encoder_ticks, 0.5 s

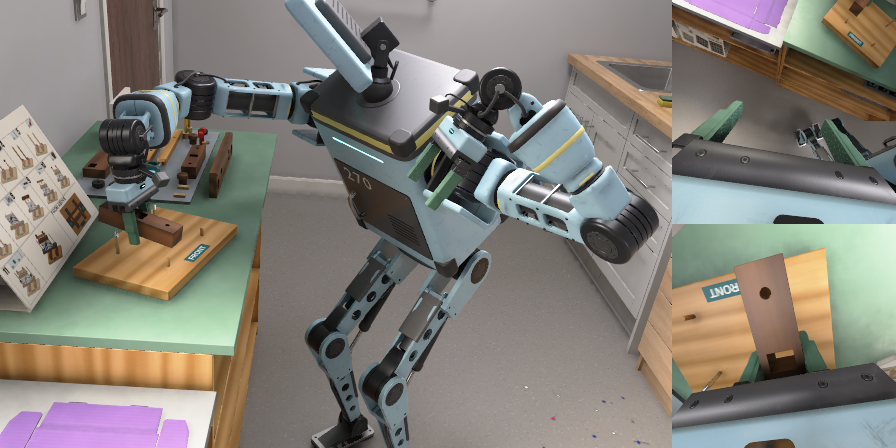R joints 130 21 -99 62 -73 87 -83, 630 -140 89, -7 11 -99, 84 55 0, 40. L joints 154 87 -64 136 123 -99 29, 309 321 305, 44 -25 -86, -51 -86 0, 110. Torso joints 344. Base. Camera 1147 1027 765, -60 -66 -45, -77 64 8
3527,2284,921,2758,1223,3042,1107,40,3804,3042,1316,3594,3448,918,2373,110,344,0,0,2048

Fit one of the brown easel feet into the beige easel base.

3507,2288,942,2732,1254,3048,1080,1,3804,3041,1316,3594,3448,919,2373,110,344,0,0,2048
